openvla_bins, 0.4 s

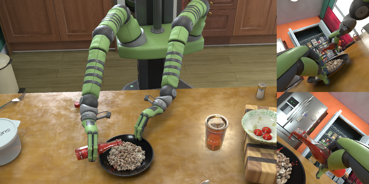R -181 259 1397, 0 99 -11, 14 -11 -98, 22, tips 14 24 148, 22 65 143, 6 58 144. L 6 195 1531, -34 94 -4, 38 18 91, 8, tips 15 -26 147, 23 -49 144, 6 -50 144. Camera 1139, -3 -78 -63

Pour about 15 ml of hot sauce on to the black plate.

127 128 128 127 127 130 15 128 128 128 128 128 128 128 128 128 128 128 128 128 128 128 0 128 128 128 128 128 128 128 128 128
